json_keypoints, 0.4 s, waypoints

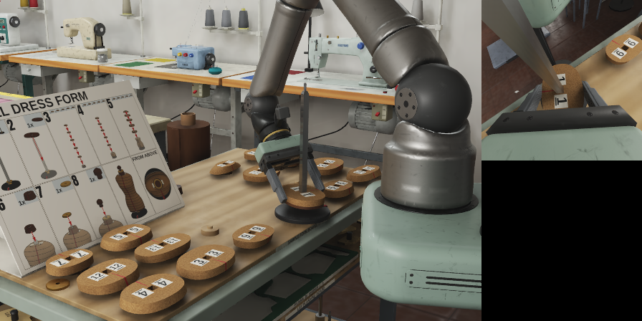R 266 -226 62, -46 54 -70, 81 57 -10, 78. Base. Camera 147 1045 492, 18 -94 -27, -98 -19 -1
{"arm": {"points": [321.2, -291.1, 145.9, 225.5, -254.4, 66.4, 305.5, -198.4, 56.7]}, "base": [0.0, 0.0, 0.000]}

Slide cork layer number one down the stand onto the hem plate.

{"arm": {"points": [320.5, -291.2, 146.7, 220.1, -258.2, 67.1, 310.8, -194.7, 56.8]}, "base": [0.1, 0.0, -0.001]}
